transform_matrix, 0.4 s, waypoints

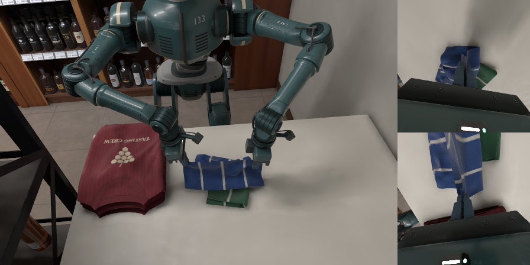R 487 -20 891, -3 20 -98, 100 -8 -5, 3. L 510 213 880, -4 -8 -100, 100 -9 -3, 3. Base. Camera 1088 51 1678, -68 -2 -73, 4 100 -6
right matrix: 0.083 0.996 -0.030 0.487 0.976 -0.075 0.202 -0.020 0.199 -0.046 -0.979 0.891; gripper: 0.003
left matrix: 0.086 0.995 -0.042 0.510 0.993 -0.089 -0.083 0.213 -0.086 -0.035 -0.996 0.880; gripper: 0.003
base: 0.000 0.000 0.000

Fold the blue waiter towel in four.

right matrix: 0.129 0.959 -0.251 0.466 0.974 -0.074 0.215 -0.013 0.188 -0.272 -0.944 0.883; gripper: 0.000
left matrix: 0.065 0.959 -0.274 0.489 0.994 -0.085 -0.063 0.214 -0.084 -0.269 -0.960 0.874; gripper: 0.001
